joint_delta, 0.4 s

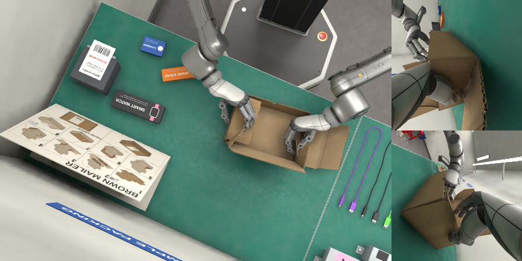R joints 3 25 -27 115 62 -38 -78, 548 -67 80, 66 36 -66, -5 90 43, 51, tips 13 19 134, 25 87 136, 6 85 135, -11 85 131. L joints 1 29 -38 111 17 -33 -59, 557 136 24, 79 6 -61, -6 100 1, 0, tips 18 -45 133, 23 -59 135, 5 -57 134, -12 -55 130. Torso joints 825. Base. Camera 788 -110 1414, -13 -5 -99, -34 94 0

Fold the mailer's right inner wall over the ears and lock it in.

R507459470495301450535468t501522496i499484498m500490499r500493500 L487493499476489546481500t505465480i498523488m500510494r500504498 T499 B500500500
